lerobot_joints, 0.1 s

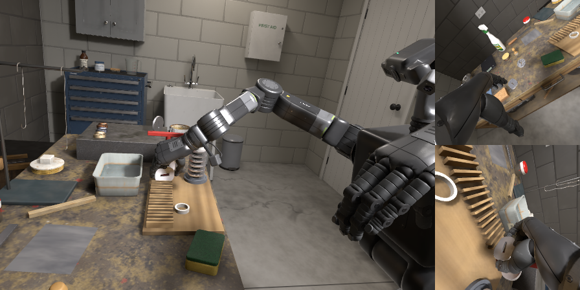R joints 122 35 -118 91 -119 63 -140, 652 -237 44, 14 -48 -87, 96 27 0, 39, tips 14 9 125, 15 81 126, 7 44 74, -10 40 66, -21 39 60. L joints -26 110 84 123 100 -95 53, 380 282 238, 0 0 -100, -100 0 0, 96, tips 15 12 123, 21 -106 124, 4 -106 125, -13 -107 122, -28 -104 102. Torso joints 179. Base. Camera 657 542 411, -19 -93 -32, -98 16 12
{"right_j1.pos": 122.1, "right_j2.pos": 34.9, "right_j3.pos": -117.6, "right_j4.pos": 90.6, "right_j5.pos": -118.9, "right_j6.pos": 63.4, "right_j7.pos": -139.7, "right_grip.pos": 40, "right_thumb_x.pos": 14.4, "right_thumb_y.pos": 8.7, "right_thumb_z.pos": 124.7, "right_index_x.pos": 14.9, "right_index_y.pos": 80.9, "right_index_z.pos": 125.9, "right_middle_x.pos": 6.5, "right_middle_y.pos": 43.9, "right_middle_z.pos": 73.9, "right_ring_x.pos": -10.0, "right_ring_y.pos": 39.8, "right_ring_z.pos": 66.1, "right_little_x.pos": -21.2, "right_little_y.pos": 39.2, "right_little_z.pos": 60.0, "left_j1.pos": -26.4, "left_j2.pos": 109.5, "left_j3.pos": 83.8, "left_j4.pos": 123.5, "left_j5.pos": 100.1, "left_j6.pos": -94.9, "left_j7.pos": 53.1, "left_grip.pos": 100, "left_thumb_x.pos": 15.0, "left_thumb_y.pos": 12.0, "left_thumb_z.pos": 123.1, "left_index_x.pos": 21.1, "left_index_y.pos": -105.6, "left_index_z.pos": 124.2, "left_middle_x.pos": 4.0, "left_middle_y.pos": -106.2, "left_middle_z.pos": 125.3, "left_ring_x.pos": -12.6, "left_ring_y.pos": -106.9, "left_ring_z.pos": 121.5, "left_little_x.pos": -28.1, "left_little_y.pos": -104.4, "left_little_z.pos": 102.2, "t1.pos": 178.8, "forward.pos": 0.0, "left.pos": 0.0, "turn_left.pos": 0.0}

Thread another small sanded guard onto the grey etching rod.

{"right_j1.pos": 122.1, "right_j2.pos": 35.0, "right_j3.pos": -117.7, "right_j4.pos": 90.6, "right_j5.pos": -118.9, "right_j6.pos": 63.3, "right_j7.pos": -139.7, "right_grip.pos": 23, "right_thumb_x.pos": 16.4, "right_thumb_y.pos": 25.1, "right_thumb_z.pos": 123.2, "right_index_x.pos": 16.4, "right_index_y.pos": 69.4, "right_index_z.pos": 124.4, "right_middle_x.pos": 6.5, "right_middle_y.pos": 43.9, "right_middle_z.pos": 70.9, "right_ring_x.pos": -10.0, "right_ring_y.pos": 39.8, "right_ring_z.pos": 63.1, "right_little_x.pos": -21.2, "right_little_y.pos": 39.2, "right_little_z.pos": 57.0, "left_j1.pos": -26.4, "left_j2.pos": 109.6, "left_j3.pos": 83.8, "left_j4.pos": 123.5, "left_j5.pos": 100.1, "left_j6.pos": -94.9, "left_j7.pos": 53.1, "left_grip.pos": 100, "left_thumb_x.pos": 15.0, "left_thumb_y.pos": 12.0, "left_thumb_z.pos": 123.1, "left_index_x.pos": 21.1, "left_index_y.pos": -105.6, "left_index_z.pos": 124.2, "left_middle_x.pos": 4.0, "left_middle_y.pos": -106.2, "left_middle_z.pos": 125.3, "left_ring_x.pos": -12.6, "left_ring_y.pos": -106.9, "left_ring_z.pos": 121.5, "left_little_x.pos": -28.1, "left_little_y.pos": -104.4, "left_little_z.pos": 102.2, "t1.pos": 178.8, "forward.pos": 0.0, "left.pos": -0.1, "turn_left.pos": 0.0}
